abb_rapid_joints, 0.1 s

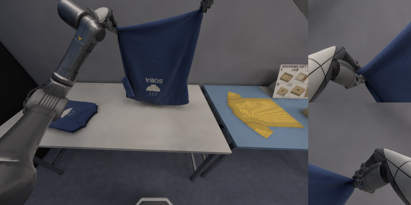R joints 94 63 -47 79 -129 58 -142, 810 -233 650, 69 3 -72, 72 3 70, 0, tips 17 39 135, 26 52 135, 7 56 138, -11 51 131. L joints 66 40 -20 96 31 -64 31, 831 204 552, 67 -17 -72, -70 18 -69, 0, tips 18 -45 134, 26 -55 136, 6 -53 136, -11 -51 131. Torso joints 746. Base. Head 0 42. Camera 141 0 651, 74 0 -67, 0 -100 0
T_ROB_R: MoveAbsJ [93.7,62.7,-46.7,78.6,-128.7,57.8,-141.8], vmax, fine, tool0;
T_ROB_R: g_MoveTo 0.0;
T_ROB_R: Set_thumb [16.6,38.9,135.0];
T_ROB_R: Set_index [25.6,51.8,135.0];
T_ROB_R: Set_middle [6.6,56.4,137.8];
T_ROB_R: Set_ring [-11.3,51.5,131.3];
T_ROB_L: MoveAbsJ [65.7,39.9,-20.4,95.6,30.6,-63.6,30.9], vmax, fine, tool0;
T_ROB_L: g_MoveTo 0.0;
T_ROB_L: Set_thumb [17.5,-44.5,134.2];
T_ROB_L: Set_index [26.5,-55.5,136.2];
T_ROB_L: Set_middle [6.0,-52.8,136.1];
T_ROB_L: Set_ring [-11.1,-51.0,131.4];
Set_torso [746.0];
Set_base [0.0,0.0,0.0];
Set_head [0.0,41.9];

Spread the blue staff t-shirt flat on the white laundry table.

T_ROB_R: MoveAbsJ [96.3,60.5,-46.5,73.0,-129.3,55.9,-144.1], vmax, fine, tool0;
T_ROB_R: Set_thumb [22.3,81.4,113.3];
T_ROB_R: Set_index [17.9,29.4,123.5];
T_ROB_R: Set_middle [5.3,39.0,128.6];
T_ROB_L: MoveAbsJ [69.6,39.4,-20.5,90.7,31.2,-61.5,29.3], vmax, fine, tool0;
T_ROB_L: Set_thumb [22.8,-83.0,112.9];
T_ROB_L: Set_index [18.5,-30.5,123.5];
T_ROB_L: Set_middle [5.5,-38.9,128.3];
Set_base [-0.1,0.0,0.0];
Set_head [0.0,41.8];
